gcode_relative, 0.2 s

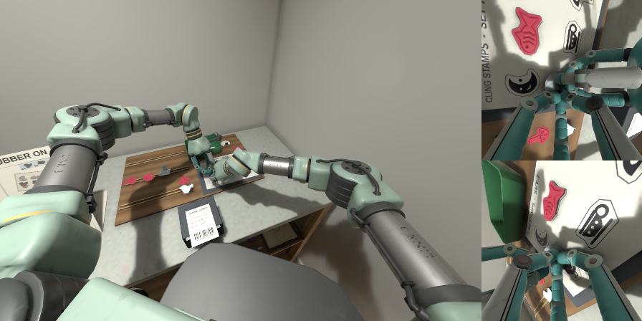R 529 256 26, 33 56 -76, -71 -38 -59, 3, tips 0 -14 146, 4 -2 141, -8 -5 142. L 524 289 49, -20 -34 -92, -19 -91 38, 0, tips 0 6 146, 4 -6 146, -5 -4 146. Base. Camera 106 26 539, 71 21 -67, 28 -96 0

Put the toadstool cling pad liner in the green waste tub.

T1 G91 G1 X-0.8 Y-0.2 Z-2.4 A0.0 B0.0 C0.0 S1.3
T2 G91 G1 X-0.2 Y0.2 Z1.4 A0.0 B0.0 C0.0 S29.2
